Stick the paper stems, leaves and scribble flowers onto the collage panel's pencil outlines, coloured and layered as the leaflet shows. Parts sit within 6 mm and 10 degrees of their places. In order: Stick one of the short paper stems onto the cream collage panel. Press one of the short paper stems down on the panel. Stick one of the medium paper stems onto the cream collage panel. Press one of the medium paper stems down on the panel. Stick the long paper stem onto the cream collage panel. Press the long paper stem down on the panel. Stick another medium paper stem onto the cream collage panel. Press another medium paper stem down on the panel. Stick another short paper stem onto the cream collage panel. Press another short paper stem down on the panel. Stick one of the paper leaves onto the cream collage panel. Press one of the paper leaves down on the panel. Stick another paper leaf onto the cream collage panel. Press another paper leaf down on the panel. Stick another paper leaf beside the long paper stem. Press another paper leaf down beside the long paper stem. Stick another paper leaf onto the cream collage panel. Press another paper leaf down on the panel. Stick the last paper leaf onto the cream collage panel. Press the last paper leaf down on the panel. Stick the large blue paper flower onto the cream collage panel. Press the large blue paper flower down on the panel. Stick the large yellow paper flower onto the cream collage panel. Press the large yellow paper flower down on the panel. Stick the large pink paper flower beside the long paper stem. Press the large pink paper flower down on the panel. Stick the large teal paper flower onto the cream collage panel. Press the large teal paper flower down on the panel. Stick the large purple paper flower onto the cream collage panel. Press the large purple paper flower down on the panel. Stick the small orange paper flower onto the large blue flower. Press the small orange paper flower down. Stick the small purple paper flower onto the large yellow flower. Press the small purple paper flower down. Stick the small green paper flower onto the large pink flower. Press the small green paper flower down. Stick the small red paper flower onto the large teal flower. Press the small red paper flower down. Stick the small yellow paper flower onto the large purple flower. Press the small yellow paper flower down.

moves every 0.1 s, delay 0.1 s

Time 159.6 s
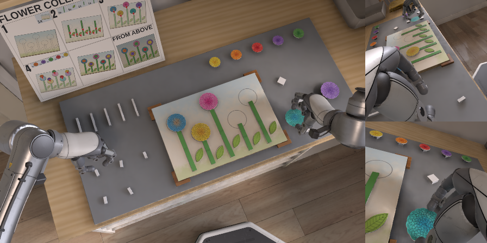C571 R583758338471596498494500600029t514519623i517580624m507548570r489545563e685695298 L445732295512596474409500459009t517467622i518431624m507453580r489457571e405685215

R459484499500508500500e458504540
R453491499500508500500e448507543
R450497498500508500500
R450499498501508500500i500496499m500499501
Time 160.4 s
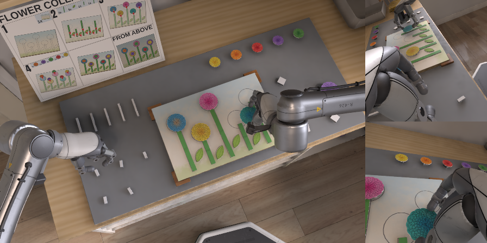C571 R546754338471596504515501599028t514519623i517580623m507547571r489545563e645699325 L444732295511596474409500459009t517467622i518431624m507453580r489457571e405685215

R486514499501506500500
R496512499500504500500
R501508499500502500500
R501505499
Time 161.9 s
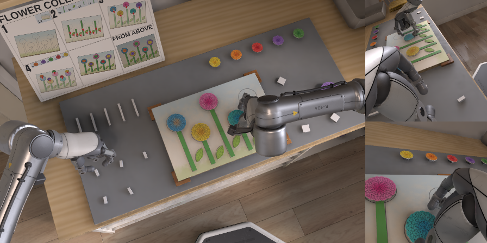C571 R541758338472596507523500597031t514518624i516583624m507547571r489545563e633703329 L444732295512596474409500459009t517467622i518431624m507453580r489457571e405685215

R503499521t499493503m500500506r500499506
R503501523t500499501m500500504r500499504
R503503516m500500503
R502505505t500501500r500500501
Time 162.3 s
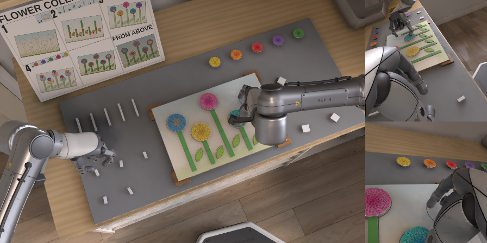C571 R541757346473596506523500597041t512511629i516590631m507547578r489544570e635702328 L444732295512596474409500459009t517467622i518431624m507453580r489457571e405685215

R501504499r500500501
R501504499
hold
hold
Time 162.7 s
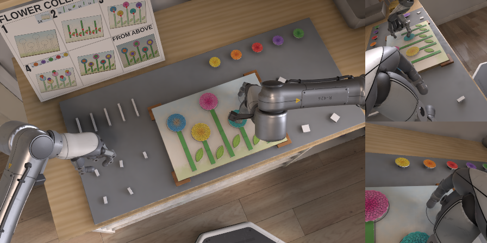C571 R541758347472596506523501597039t513513629i516590631m507547580r489543571e636703328 L444732295512596474409500459009t517467622i518431624m507453580r489457571e405685214

R501498499
R503492499
R511485501
R521480503
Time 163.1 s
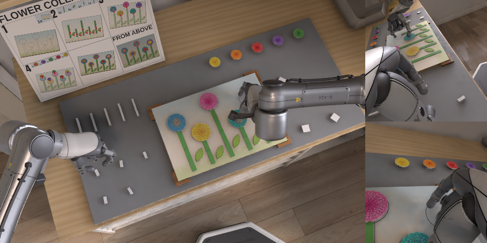C571 R542757347472596506523501597040t513512629i516590631m507547580r489543571e636702328 L444732295512596474409500459009t517467622i518431624m507453580r489457571e405685215

R535483506501499500500
R546489508
R554495511500499500500
R558498511
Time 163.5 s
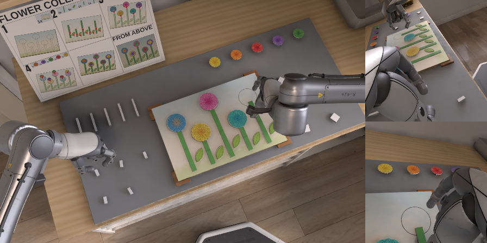C571 R554751350472596507522499597040t513512629i516590631m507547580r489543571e649698324 L444732295512596474409500459009t517467622i518431624m507453580r489457571e405685214

R560499512
R560499511500499500500
R560499511
R560500511
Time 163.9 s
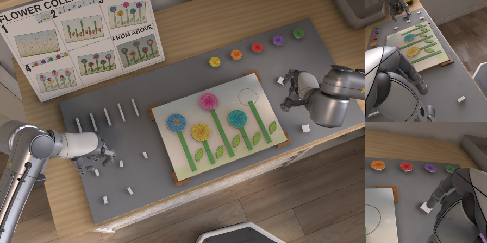C571 R578751355472596506521500598040t513512629i516590631m507547580r489543571e672695310 L445732295512596474409500459009t517467622i518431624m507453580r489457571e405685214

R559500512500499501500
R558501512
R552503510500499500500
R542506508
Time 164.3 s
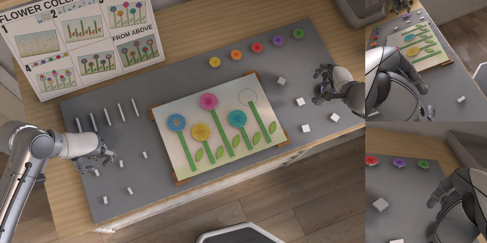C571 R602751359472596506520500598040t513512629i516590631m507547580r489543571e689691292 L445732295512596474409500459009t517467622i518431624m507453580r489457571e405685215

R527510505
R514511502
R505508500500500500500
hold
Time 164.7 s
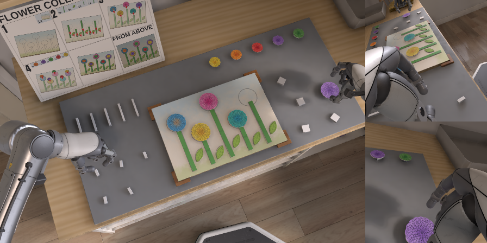C571 R614755362472596506519500598040t513512629i516590631m507547580r489543571e694689284 L445732295512596474409500459009t517467622i518431624m507453580r489457571e405685215

hold
hold
hold
R499504499
R499509499
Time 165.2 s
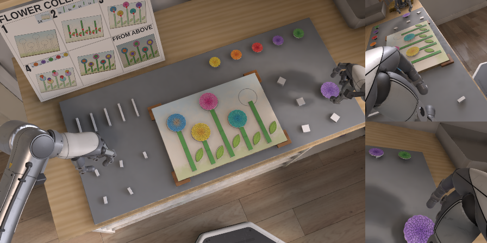C571 R614756362472596506519500598040t513512629i516590631m507547580r489543571e694690284 L445732295512596474409500459009t517467622i518431624m507453580r489457571e405685215

R499511499
R500510500
R500508499
R500506499
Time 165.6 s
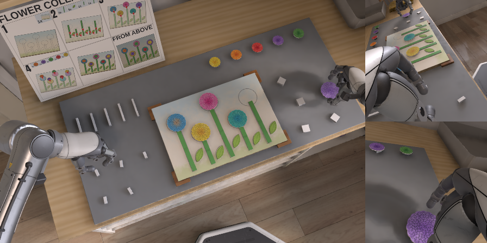C571 R614760362472596505519500598040t513512629i516590631m507547580r489543571e694691285 L445732295512596474409500459009t517467622i518431624m507453580r489457571e405685215

hold
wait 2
Rt501503497i500496497
Rt501505495i500495495
Rt501505495i500495495
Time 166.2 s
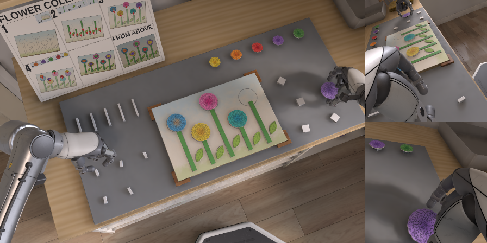C571 R614761362472596505519500598039t513512629i516589630m507547580r489543571e693692286 L445732295512596474409500459009t517467622i518431624m507453580r489457571e405685215

Rt501504496i500496495
Ri500496497
Rt500502498i500496498
Rt500502499i500495500
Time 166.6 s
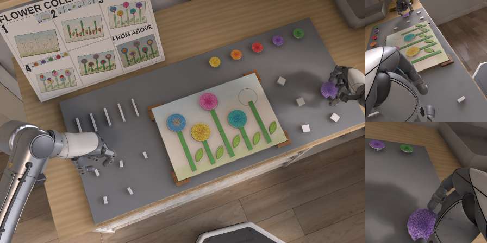C571 R614761362472596505519500598030t514518623i517582623m507547580r489543571e693692286 L445732295512596474409500459009t517467622i518431624m507453580r489457571e405685215

Rt500502500
Rt499499502i500499500
Rt500503502i501497499m500500499r500500499
Ri501496498m500500496r500500497
Rt500505499i501495499
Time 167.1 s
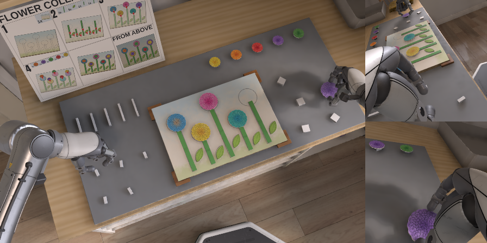C571 R614761362472596506519500598029t514518624i517580624m507547580r489543571e693692286 L445732295512596474409500459009t517467622i518431624m507453580r489457571e405685215

R500498499t500504499m500500497r500500497
R500495499m500500497r500500497
R501493499t500504499m500500497r500500497
Rm500500497r500500497
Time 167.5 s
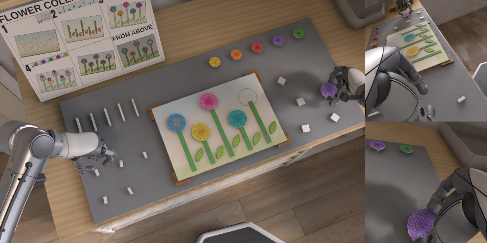C571 R614761362472596505519500598028t514519624i517579624m507547575r489543567e693692285 L445732295512596474409500459009t517467622i518431624m507453580r489457571e405685215

Rm500500497r500501497
hold
hold
R498492499e497495503
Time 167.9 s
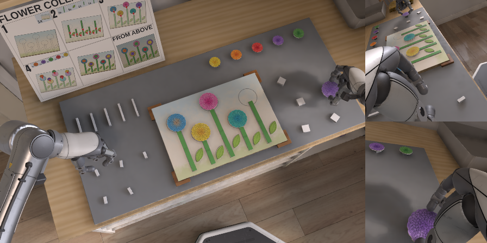C571 R614760362472596505519500598028t514519624i517579624m507547571r489544563e694691285 L445732295512596474409500459009t517467622i518431624m507453580r489457571e405685215

R494485499
R481481498
R467484496
R457490495
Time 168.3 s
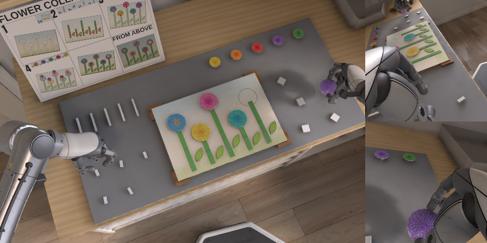C571 R609754361472596506519500598028t514519624i517579624m507547571r489544563e692690287 L445732295511596474409500459009t517467622i518431624m507453580r489457571e405685215

R452494495500501500500
R451498495
R451499494r500501500
R451499494
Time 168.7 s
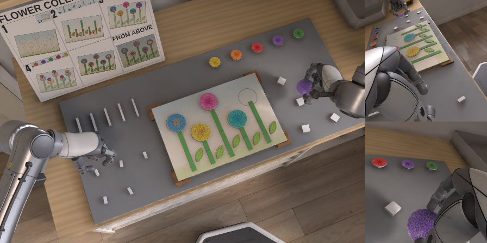C571 R590753360472596506521500598028t514519624i517579624m507547571r489544563e682694300 L445732295511596474409500459009t517467622i518431624m507453580r489457571e405685215

R451499494501501500500
R451499495
R451499495500501500500
R452502495500501500500
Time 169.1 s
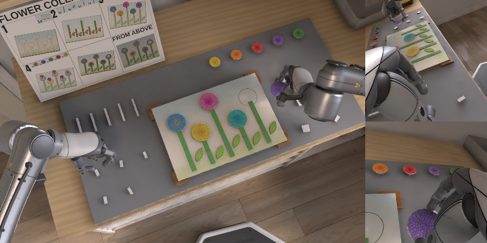C571 R569752358472596506521500598028t514519624i517579624m507547571r489545563e667698314 L445732295511596474409500459009t517467622i518431624m507453580r489457571e405685215

R454505494
R462510495500501500500
R472513496
R486514498
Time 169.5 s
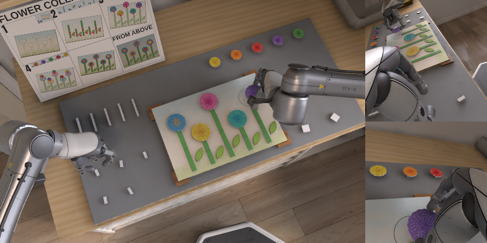C571 R552756357473596506523500597028t514519624i517579624m507547571r489545563e649701324 L444732295512596474409500459009t517467622i518431624m507453580r489457571e405685215

R496512499
R501508499
R501505499
hold
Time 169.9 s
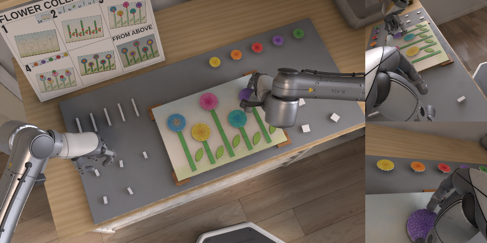C571 R549760356472596506523500597028t514519624i517579624m507547571r489545563e644705326 L445732295512596474409500459009t517467622i518431624m507453580r489457571e405685214

hold
hold
Rt500503499i500497499
Rt500501500i500499500
R501499500t500500501i500501500
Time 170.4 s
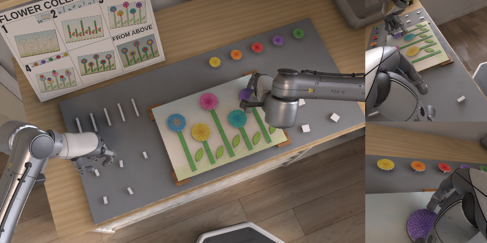C571 R549760356472596506523500597028t514518623i517579624m507547571r489545563e644705326 L444732295512596474409500459009t517467622i518431624m507453580r489457571e405685215

R501496500t500499501
R501492499t500499502i500502500
R501489500t500498502
R502490506t498493505i499506504m500500504r500499503
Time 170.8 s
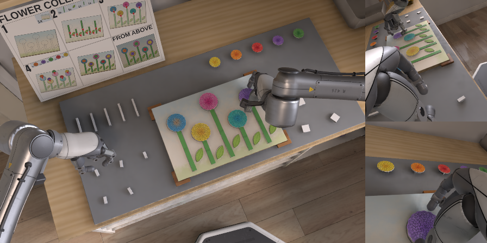C571 R549759356472596506523500597030t514517625i517581624m507547571r489545563e644704326 L444732295512596474409500459009t517467622i518431624m507453580r489457571e405685214

R503494514t498493506i499509507m500500506r500499505
R504499520t499493504i500507506m500500507r500499506
R504502522t500501500i500503503m500500505r500499505
R503504515t500502499
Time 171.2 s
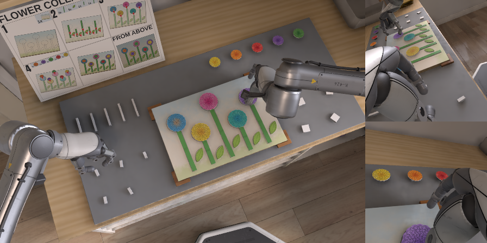C571 R550757363472596506523500597042t512510630i516590630m507547578r489544569e645703326 L444732295512596474409500459009t517467622i518431624m507453580r489457571e405685214

R502504506m500500502
R501504500r500500501
R501504499501501500500
R501504499
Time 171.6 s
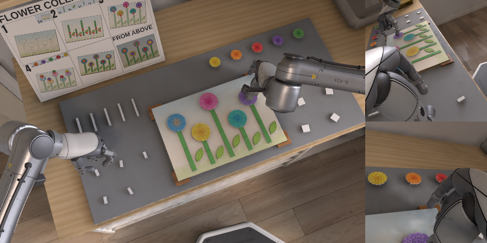C571 R550758366472596506523501597039t513512629i516589631m507547580r489543571e645704325 L444732295512596474409500459009t517467622i518431624m507453580r489457571e405685214

hold
Rt500499500
hold
R501503499t500501498i500499498
R501498499t501505496i500495495
R500492501t502508494i501492493
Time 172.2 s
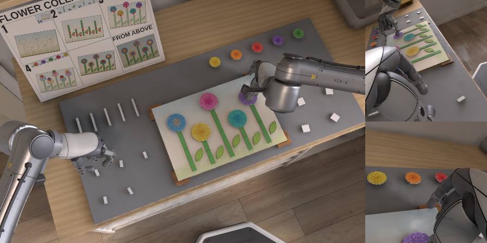C571 R550758366472596506524501597039t513512628i516589630m507547580r489544571e645704326 L444732295512596474409500459009t517467622i518431624m507453580r489457571e405685215

R498483509501499500500t502510495i501490495
R496479517t500502501i500499501
R493483526500498500500t500501501i500498499m500500497r500500497
R491490532500498500500t499496500i500497499m499500500r500500501
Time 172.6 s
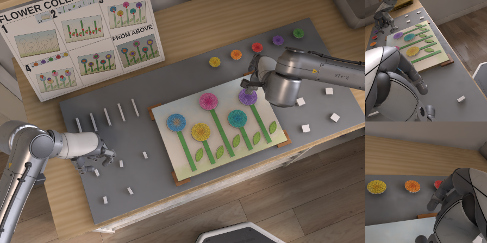C571 R549753369473596506523500597025t515521623i517580624m507547580r489544571e644701326 L445732295512596474409500459009t517467622i518431624m507453580r489457571e405685214

R491496536501498501500t500500497i500499498m500500501r500500501
R490499537501498501500t500502498i500498500m500500502
R490503536501498501500t501504499
R491507533501498500500t500504500i500498500
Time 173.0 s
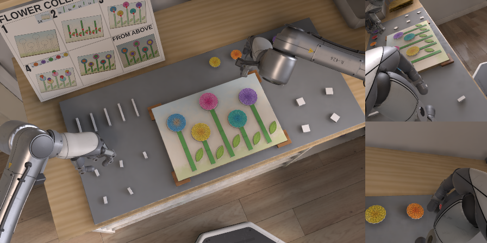C571 R545751384472596505520501598027t515519622i517579623m507547580r489543572e638701328 L444732295512596474409500459009t517467622i518431624m507453580r489457571e405685214

R494511523501498500500t500504500
R498511512t500502500i501497499m500500499r500500499
R501508503i500499500m500500499
R502502500501500501500t500501500m500500499
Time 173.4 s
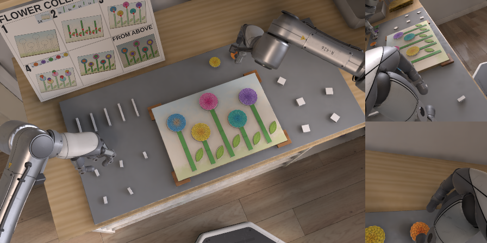C571 R542755394473596504517501599021t515524622i517577623m507547580r489544572e632704329 L444732295512596474409500459009t517467622i518431624m507453580r489457571e405685214

R501500499m500500501
Ri500501500m500500501r500500501
R501501499
R501505498
